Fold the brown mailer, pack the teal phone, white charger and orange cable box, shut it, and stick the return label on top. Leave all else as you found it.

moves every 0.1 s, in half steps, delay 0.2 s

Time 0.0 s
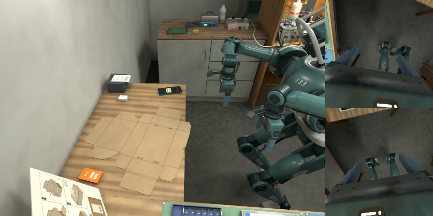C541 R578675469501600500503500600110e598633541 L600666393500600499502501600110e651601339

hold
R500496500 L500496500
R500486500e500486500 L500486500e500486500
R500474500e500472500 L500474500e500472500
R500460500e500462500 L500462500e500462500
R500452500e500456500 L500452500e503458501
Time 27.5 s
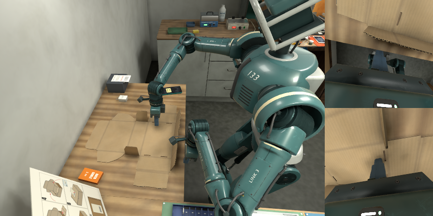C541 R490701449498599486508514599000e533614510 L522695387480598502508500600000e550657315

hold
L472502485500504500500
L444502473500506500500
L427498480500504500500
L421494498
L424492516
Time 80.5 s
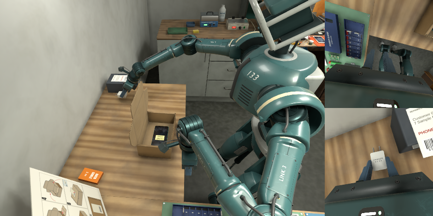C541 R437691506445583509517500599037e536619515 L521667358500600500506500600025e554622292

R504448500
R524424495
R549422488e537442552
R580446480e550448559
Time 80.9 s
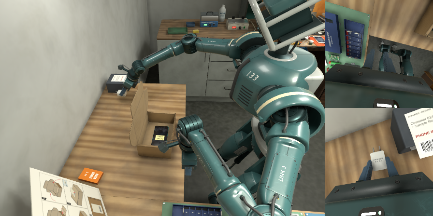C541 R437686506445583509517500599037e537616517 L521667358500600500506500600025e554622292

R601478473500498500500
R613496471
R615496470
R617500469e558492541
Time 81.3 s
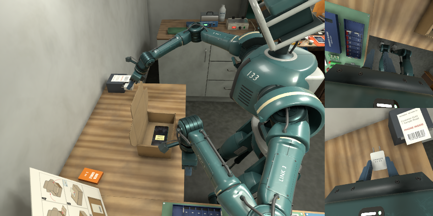C541 R456674501444582509516500599037e551606532 L521667358500600500506500600025e554622292

R616500467501498497500
R612500462
R604500453
R577498425
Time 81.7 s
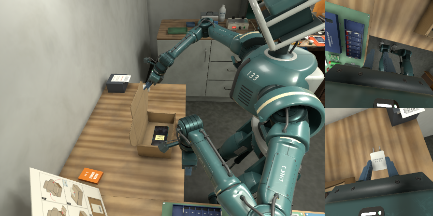C541 R477673495444583509515500599037e561605539 L521667358500600500506500600025e554622292

R543498400500498500500e447498470
R516500385e415494446
R500498383e403492427
R492496382499498498500e407496417
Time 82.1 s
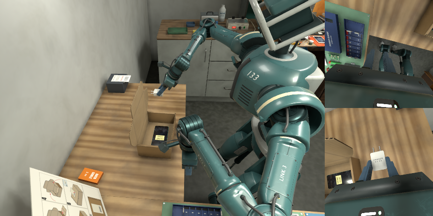C541 R494672477444583508514500599037e555605535 L521667358500600500506500600025e554622292

R491500383e414506408
R491512385e423514402
R491526395e435520406 Le502494499
R494564429e458542429 Le502494499
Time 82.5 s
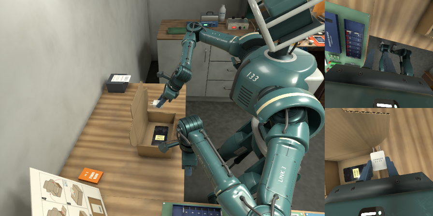C541 R493672455445583508514500599037e540605521 L522667358500600499506501600025e554622292

R496592465e479554459
R500590489
R500560500
R501538502
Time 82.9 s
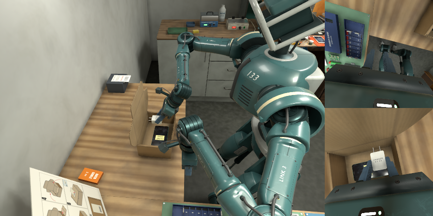C541 R492685439445583508514500599037e530613505 L521667358500600500506500600025e554622292

R501530502
R500520500
R500514500
hold
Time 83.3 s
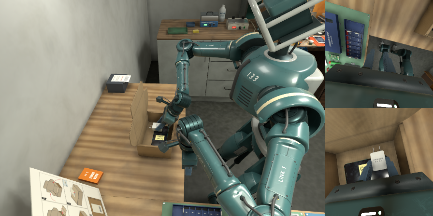C541 R492695439445583507513500599037e530620504 L521667358500600500506500600025e554622292

R501510502
hold
hold
R500506500 L476502504502502506540
R499502498502500499516 L448506506503504512540
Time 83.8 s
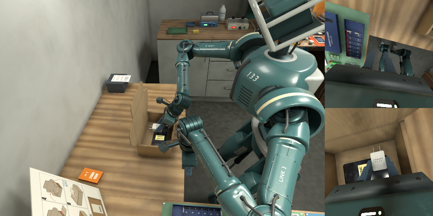C541 R492695438444583507513501599037e530620504 L522667358500600500506500600025e554622292

R499500498 L421508507502506516540
R498496501 L402510508503506523533e475504519
R500478500499500498500 L392510510504508526500
R500458500500500494500 L388510512504508526500
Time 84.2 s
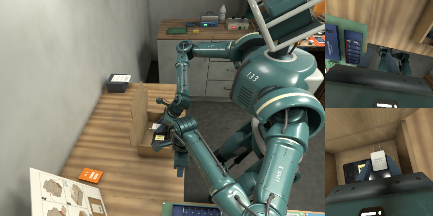C541 R492695438445583508513500599053e530620503 L509668359491600501510499600049e550624294

R500432500497500488500e502452514 L387512510504508526500
R502414504498500486500e503438518 L387512510504508526500
R511410515498500486500 L388510512504508526500
R520420533498500486500 L389510513504506526500
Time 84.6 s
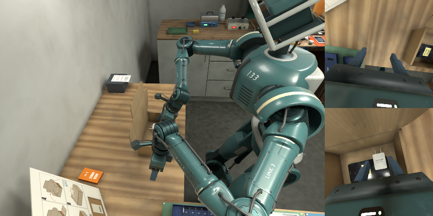C541 R492684438450586507513500599053e530611506 L485670361472596505515499599069e544627300

R531436554498500484500 L386510517505506528500e474512530
R540456570498500484500 L388510518504508526500e472510533
R545466577498500486500 L391508519504508524500
R546468580498500486500 L390510522504506520500
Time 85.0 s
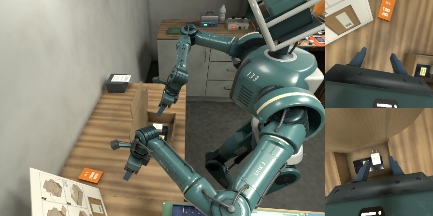C541 R497668447460591505513500599053e538602518 L461672364456589510521499598069e537630307

R545468579498500484500 L390512528503502514500
R545468577498500486500 L392514532
R535478559499502487500e557486544 L400526530
R522484538e539488527 L409540525
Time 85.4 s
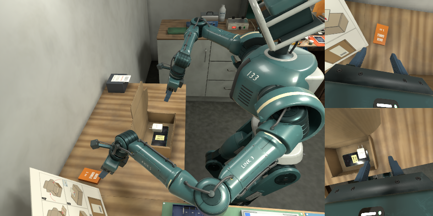C541 R506661464470595503513501599053e553600533 L437675369446583513524500597069e527632322

R509492518500500496500e518498512 L437544515
L464540508
L486522502
L496508500
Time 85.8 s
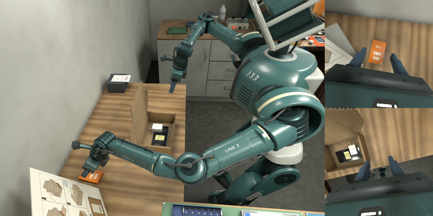C541 R510658471474596503513500599053e558599537 L422683373446583513524500597069e521633337

hold
hold
hold
L499520503500502500500
L498540505
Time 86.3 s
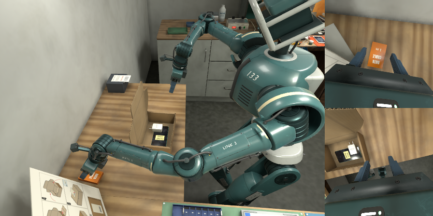C541 R511658471474597503513500599053e558599537 L420686373446583513524500597069e520633340

L498550505
L499546503
L500536500
L500524500
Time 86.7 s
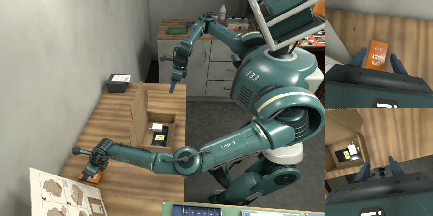C541 R510658471474597503513500599053e558599537 L419693374446583514525500597069e520636344

L500512500
hold
L500500500
L500500500500500500477
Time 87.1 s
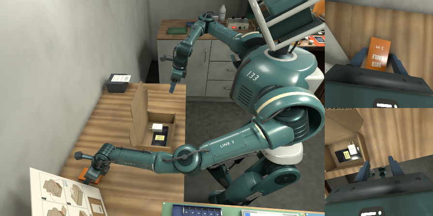C541 R510658471474597503513500599053e558599537 L419698374446583514525500597069e520638347

hold
hold
hold
hold
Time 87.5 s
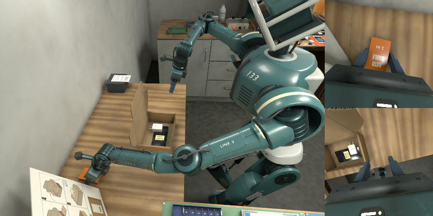C541 R510658471474597503513500599053e558599537 L419698374446583514525500597055e520638347

hold
L500496500
L500488500500500500490
L499474498
L500460500
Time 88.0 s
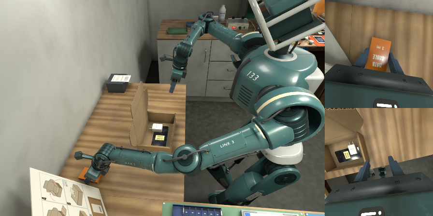C541 R510658471474597503513500599053e558599537 L419697374446583514525500597053e520638346

L500464500
L500482500
L500496500
hold
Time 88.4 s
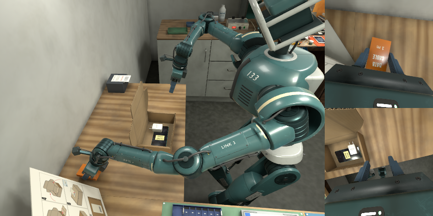C541 R511658471474597503513500599053e558599537 L419691374446583514525500597053e520636344

hold
L500476500e497484488
L502448499
L521422493
L545416488
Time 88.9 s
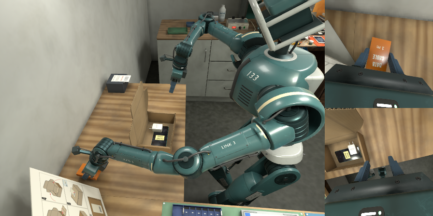C541 R510658471474597503513500599053e558599537 L419689374446583514525500597053e520634342

L571438477500498500500
L593472473
L609494470501496497500
L615496470501496497500e560498410
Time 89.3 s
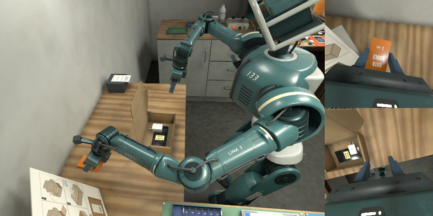C541 R510658471474597503513500599053e558599537 L428673371445583513524501597053e524630327

L617498474499496498500e563492418
L619498479499496498500
L616498493501496497500
L613496512502496499500
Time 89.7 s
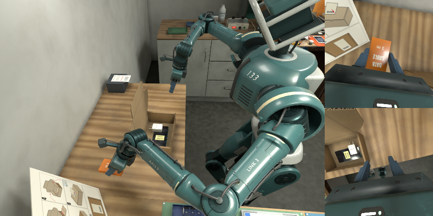C541 R510658471474597503513500599053e558599537 L452672365445583512521501598053e537631308

L592498549500496500500
L561498585499496498500
L540500607499496498500e441526566
L530496615500496500500e433524584
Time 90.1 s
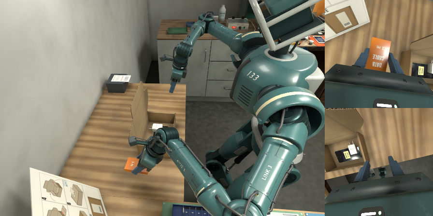C541 R511658471474597503513500599053e558599537 L475671369444582510518500598053e546631300

L527496619500496500500e434524597
L526498615
L525510613500498500500
L524528605
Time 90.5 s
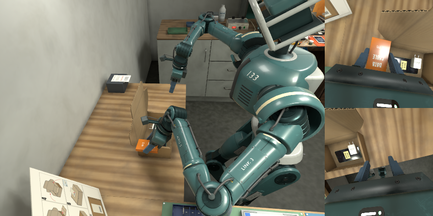C541 R510658471474597503513500599053e558599537 L483670396445583508515500599053e529638322

L518562575
L510592539e510540530
R500500500 L505588511e517532504
L503568501e516524498
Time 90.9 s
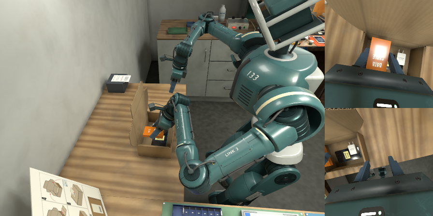C541 R511658471474597503513500599053e558599537 L487680415445583507514500599053e526645338

L499544498e511516495
L499532498
L499522498
L502514499
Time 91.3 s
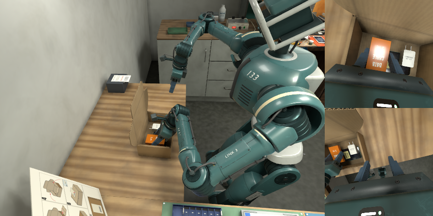C541 R511658471474597503513500599053e558599537 L487693416445583508514500599053e529649337

L502508499
hold
L500502500500500500500
hold
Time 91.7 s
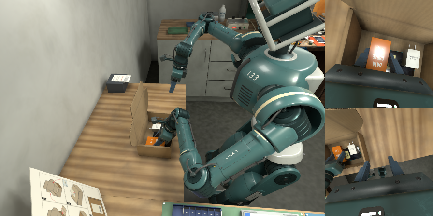C541 R511658471474597503513500599053e558599537 L487696416445583508514500599053e529650337

L500502500500500500516
hold
hold
hold
R500500500500500500460 L500500500
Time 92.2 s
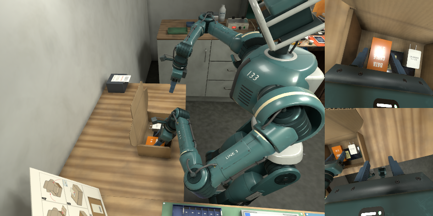C541 R511658471474597503513500599053e558599537 L487696416445583508514500599069e530650337

R497490493499500498460 L500488500
R492478482497500497460 L500472500
R487462469494500496460 L498448501
R483450459491498493466 L497432499
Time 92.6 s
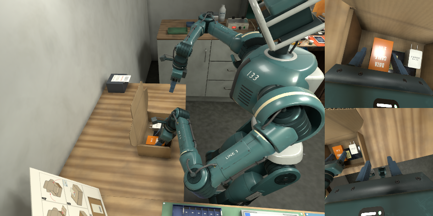C541 R510657471475597503513500599043e557598536 L488695416445583508514500599069e529650337

R479444455491498493500 L499424498e481466501
R479444455491498493500 L500426494498500501471e480462498
R475446456491498493500 L499428481497514499500
R469448456488500492500 L500434468493534494500
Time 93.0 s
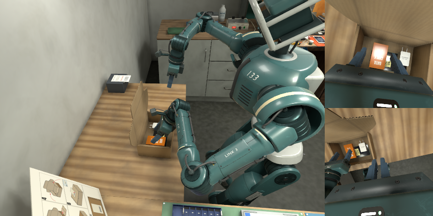C541 R506646462480598497513506599002e550593530 L487679416445583508514500599069e525643337

R460450456489500494500 L500442452492548492500
R457456459491498493500 L501454444490554491500
R452458462491498493500 L500458437490558491500
R448460463491498493500e470480454 L499460435490558491500
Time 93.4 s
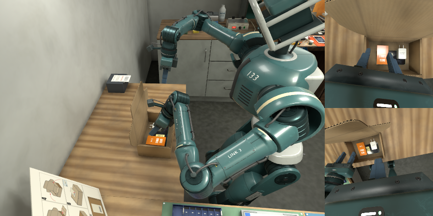C541 R499635452485598489512513598000e544590522 L488666407451586518540503592040e527633323

R448460463491498493500e472482453 L499460434490558491500
R446462464491500493500 L501460435490560491500
R441476468489500494500 L499460435492560490500
R439494478489498494500 L497462436490558491500
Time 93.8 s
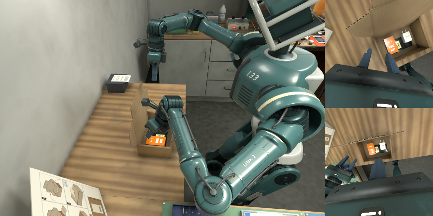C541 R490627445491598483512518598000e539587514 L488658395465589528571506570040e532627311

R448508489491498495500 L481460447490560491500
R467516498495500498500 L462462466490560491500
R484514502 L445472492490560491500
L436486518490558491500
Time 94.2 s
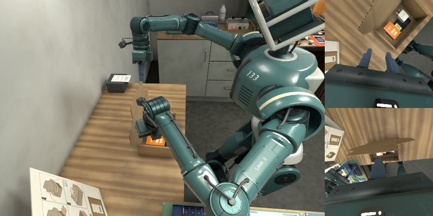C541 R477625440496597475513525596000e533588504 L486649382484593533594505533040e536621305

L431494533491546493500
R498500501500500500500 L431500537494528496500
L452508531496514500500
L477516523
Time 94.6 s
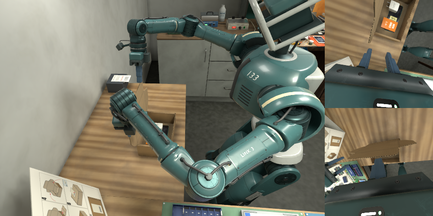C541 R475627440496597475513526596000e532589503 L473645383503596529600499492040e524617320

L493514514499500503500
L498508505
hold
hold
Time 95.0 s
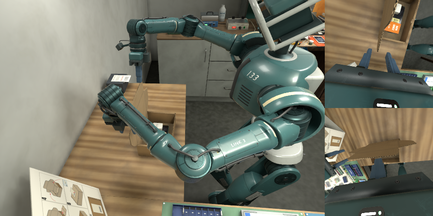C541 R475626440497597474513526596000e532589503 L466647389506596527599498486040e520616329

R500512500
R500524500
R506526500
R519518499
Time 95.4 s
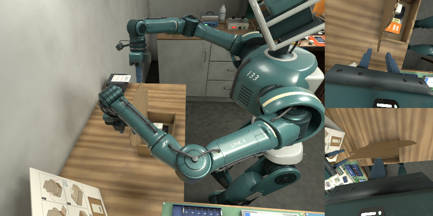C541 R475627440497597474513526596000e532590503 L466647389505596527599499486040e520616329

R533514495
R543518493e513500525
R547532494
R547548494
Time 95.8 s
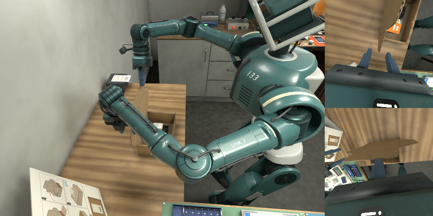C541 R480631439496597474513526596000e534591508 L467647389505596527599499486040e520616329

R541568494
R529588497
R514586498
R506562500
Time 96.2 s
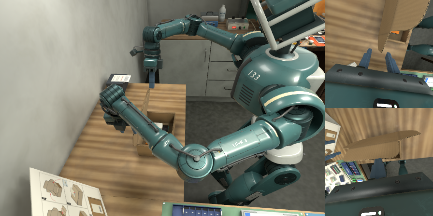C541 R490638438495596474512526596000e536595513 L467647389505596527599499486040e520616329

R500548500
R494536500
R496502502e498494496
R504468500e504476500
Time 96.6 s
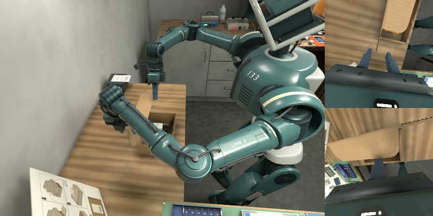C541 R491650438496597474513526596000e535600514 L467647389505596527599499486040e520616329

R502446499500502500500
R494440500
R486440502
R485450506501496502500
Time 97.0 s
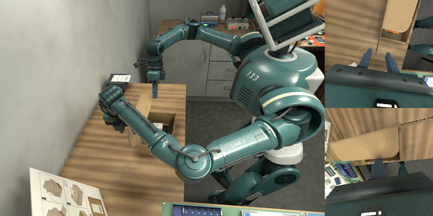C541 R491643438496597474514526596000e536595513 L466647389505596527599499486040e520616329

R492468523500476506500
R500486543500456511500
R505496554501448513500
R506498556502446514540e527506539
